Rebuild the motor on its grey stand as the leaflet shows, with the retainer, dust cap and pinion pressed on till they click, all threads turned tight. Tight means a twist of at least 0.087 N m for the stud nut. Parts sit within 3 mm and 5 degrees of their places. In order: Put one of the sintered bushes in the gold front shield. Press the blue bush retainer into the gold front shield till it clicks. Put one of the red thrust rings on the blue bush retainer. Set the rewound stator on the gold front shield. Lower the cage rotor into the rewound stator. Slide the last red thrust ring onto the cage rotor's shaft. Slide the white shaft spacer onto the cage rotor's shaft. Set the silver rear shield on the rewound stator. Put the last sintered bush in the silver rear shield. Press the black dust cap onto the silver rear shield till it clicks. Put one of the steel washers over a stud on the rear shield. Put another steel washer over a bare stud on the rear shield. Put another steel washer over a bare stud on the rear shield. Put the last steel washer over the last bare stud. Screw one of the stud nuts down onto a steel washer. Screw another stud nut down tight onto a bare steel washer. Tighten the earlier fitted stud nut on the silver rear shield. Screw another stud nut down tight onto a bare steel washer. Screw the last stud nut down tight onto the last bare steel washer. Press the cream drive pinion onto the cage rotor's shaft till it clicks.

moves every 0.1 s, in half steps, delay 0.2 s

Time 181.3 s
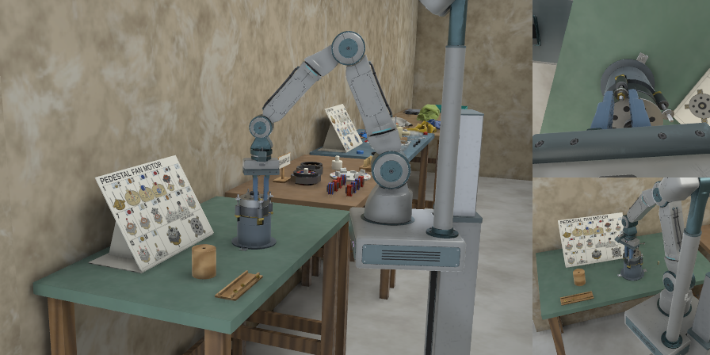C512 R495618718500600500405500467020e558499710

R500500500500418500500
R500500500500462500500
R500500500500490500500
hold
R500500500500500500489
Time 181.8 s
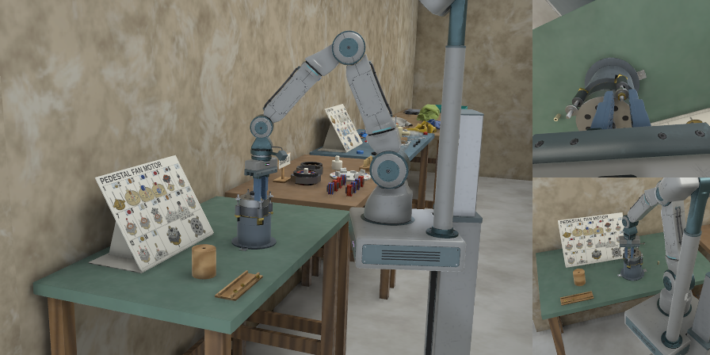C512 R495618718500600500439500421020e558499712

hold
R499500498
R501500497500498500500
hold
R501500497500528500500
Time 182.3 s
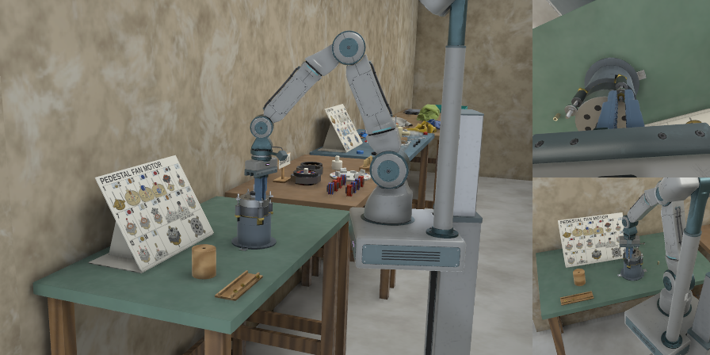C512 R494618718500600500439500420010e558499712

R501500497498572501500
R501500497497600499500
R499500498497610499500
R499500498497612499500
R499500498498612501500
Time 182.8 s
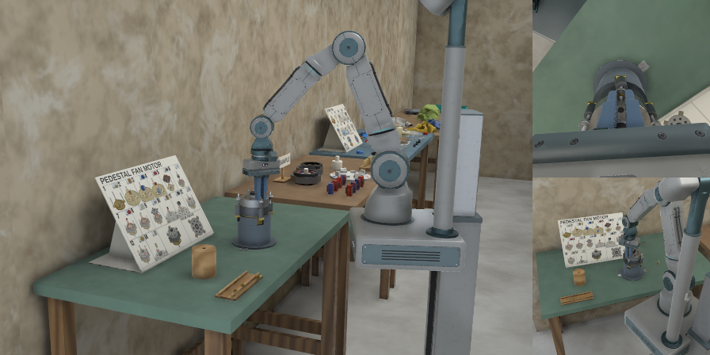C512 R495619718500600500404500471010e558499710

R499500498500610500500
R499500498498610501500
R499498498497610499500
R499498498497610499500
R499498498498610501500
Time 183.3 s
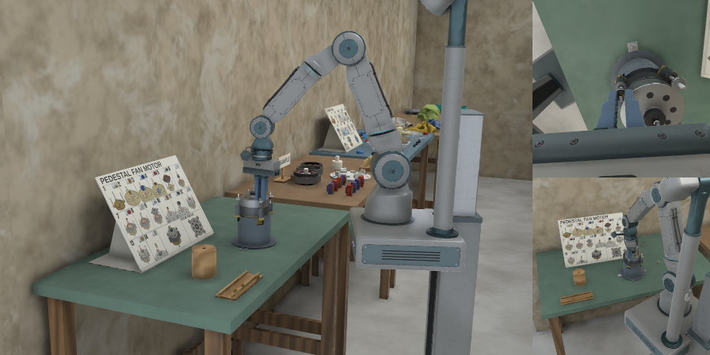C512 R495619718500600499425500566010e557499706

R499498498498610501500
R499498498498610501500e496500476
R499498498498610501500
R497498499498610501500
R497498499498610501500
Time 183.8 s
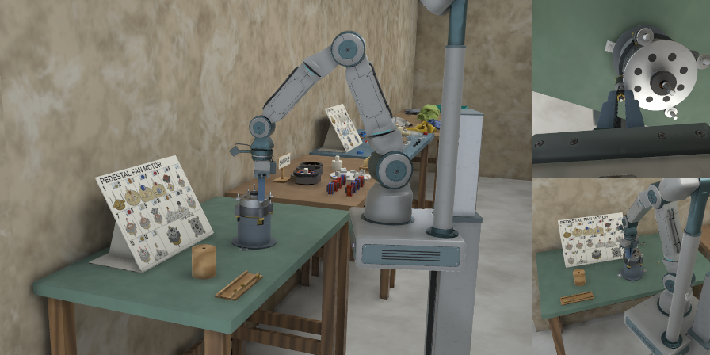C512 R495619718499600499516501599010e556499701

R497498499498610501500
R500498500498610501500
R500498500498610501500
R500498500498610501500
R500498500498610501500
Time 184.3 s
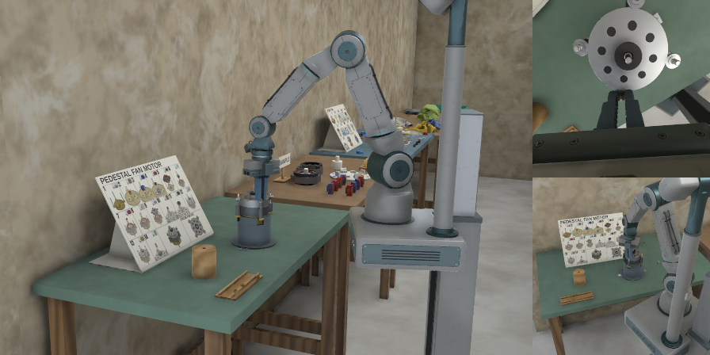C512 R495619718499600500592501539010e556500696

R500498500498610501500
R500498500498610501500
R500498500498610501500
R500498500497610499500e493510465
R500498500497608499500
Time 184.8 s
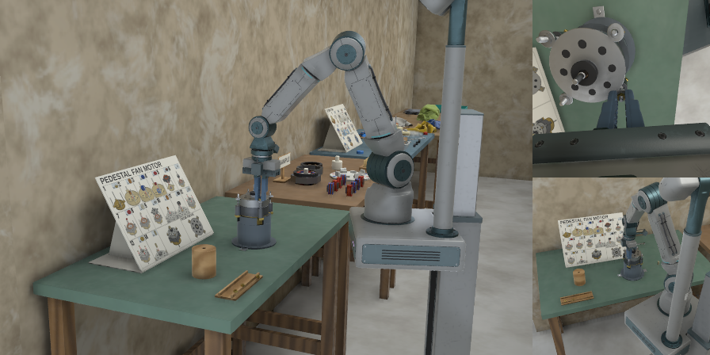C512 R494619718499600500582501443010e554501690

R500498500500580500500
R500498500500538500500
R502498499500510500500
hold
R502498499500500500510
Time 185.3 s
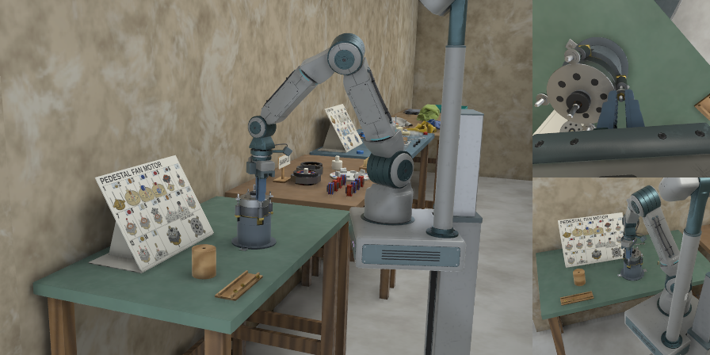C512 R494619718500600500538500408010e553503684

hold
R500498500500498500500
R500500500500470500500
R500500500502428499500
R501500502503400501500
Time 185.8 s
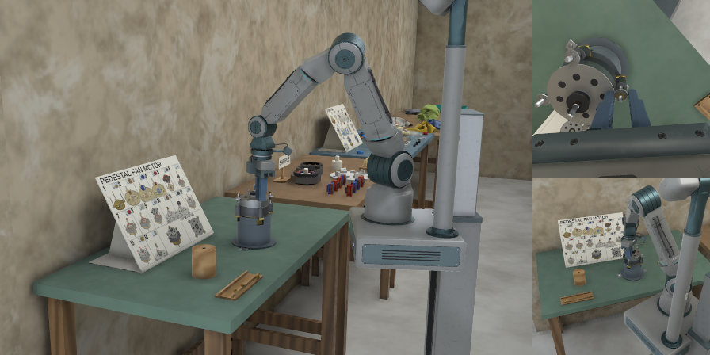C512 R494618717500600500545500411020e553503685

R500500500501392502500
R500500500500390500500
R500500500502390499500
R500500500502390499500
R500500500502392499500
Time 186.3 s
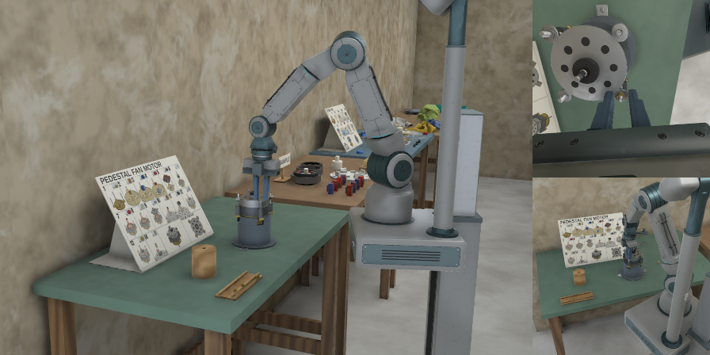C512 R494618718499600500599501487020e555500693

R500500500500392500500
R500500500500390500500
R501500502502390499500
R500500500502390499500
R500500500502390499500
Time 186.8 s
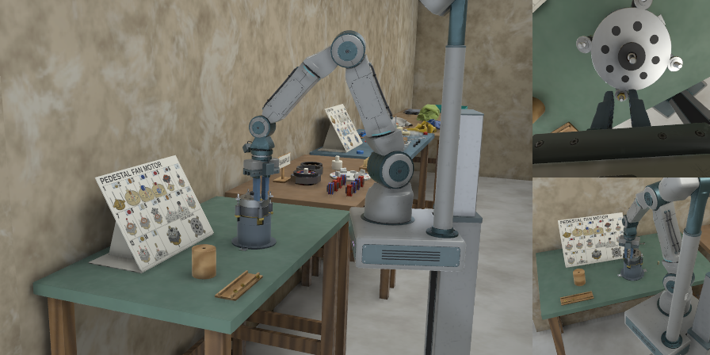C512 R495618718499600499565501576020e556499699

R500500500500390500500
R500500500500390500500
R500498500501390502500
R500498500503390501500
R501500502503390501500
